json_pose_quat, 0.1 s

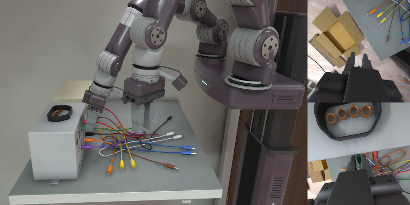R 530 66 125, 31 -1 -95, 0 -100 1, 20. L 371 310 236, 4 -4 -100, -72 -70 0, 25. Base. Camera 416 929 524, -11 -93 -34, -99 10 4
{"right": {"position": [0.530, 0.066, 0.125], "rotation": [0.007, 0.988, 0.002, 0.157], "gripper": 0.020}, "left": {"position": [0.371, 0.310, 0.236], "rotation": [0.011, 0.920, -0.390, 0.025], "gripper": 0.025}, "base": [0.000, 0.000, 0.000]}

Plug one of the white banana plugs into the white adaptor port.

{"right": {"position": [0.530, 0.066, 0.126]}, "left": {"position": [0.372, 0.310, 0.235]}}
